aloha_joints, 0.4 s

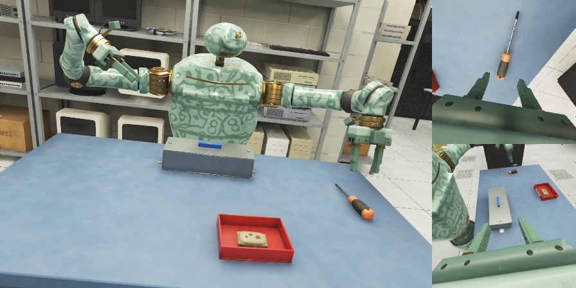R joints 97 75 -45 107 -73 104 -81, 433 -266 285, 8 81 -58, 99 1 15, 59. L joints 119 68 -90 88 124 -110 62, 576 452 126, 26 2 -97, -11 99 -1, 60. Torso joints 203. Base. Camera 1376 -26 463, -93 4 -36, 0 99 12
[2.082, 1.182, -1.573, 1.534, 2.167, -1.914, 1.075, 0.54, 1.697, 1.316, -0.778, 1.863, -1.276, 1.812, -1.417, 0.54, 0.203, 0.000, 0.000, 0.000]

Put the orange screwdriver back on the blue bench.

done
